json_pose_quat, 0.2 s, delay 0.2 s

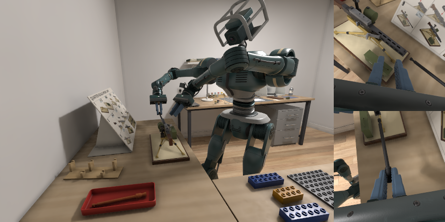R 421 -300 99, 32 53 -79, 87 -50 2, 11. L 446 -130 130, 76 -1 -65, 0 -100 0, 22. Base. Camera 960 476 345, -59 -77 -24, -78 62 -4
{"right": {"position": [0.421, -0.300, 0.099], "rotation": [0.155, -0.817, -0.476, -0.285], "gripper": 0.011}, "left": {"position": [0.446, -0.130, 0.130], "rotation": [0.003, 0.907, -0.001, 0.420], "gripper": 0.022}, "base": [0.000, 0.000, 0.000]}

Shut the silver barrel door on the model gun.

{"right": {"position": [0.426, -0.293, 0.099], "gripper": 0.000}, "left": {"position": [0.479, -0.081, 0.124], "rotation": [0.005, 0.919, -0.007, 0.395]}}
